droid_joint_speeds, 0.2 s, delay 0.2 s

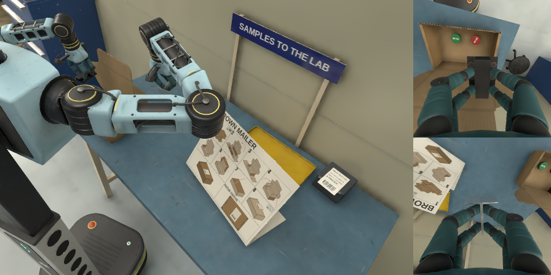R joints 89 73 -75 130 85 -92 -33, 421 -250 364, 27 0 -96, 0 100 0, 0, tips 19 -8 131, 19 7 131, -19 8 131, -19 -7 131. L joints 59 49 -63 115 67 -95 -42, 456 179 246, 13 -1 -99, 18 98 1, 20, tips 18 18 130, 19 -18 130, -19 -18 131, -19 18 131. Torso joints 822. Base. Camera -268 -662 956, 64 23 -73, 40 -91 6

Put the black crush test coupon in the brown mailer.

[0.00, 0.00, 0.00, 0.00, 0.00, 0.00, 0.00, 1.00, 0.000, 0.004, -0.007, 0.000, 0.000, 0.000, 0.000, 0.000, 0.000, 0.000, 0.000, 0.000, -0.23, -0.33, -0.22, -0.70, -0.26, 0.47, -0.35, 0.95, 0.000, 0.000, 0.000, 0.000, 0.000, 0.000, 0.000, 0.000, 0.000, 0.000, 0.000, 0.000, 0.000, 0.000, 0.000, 0.00]
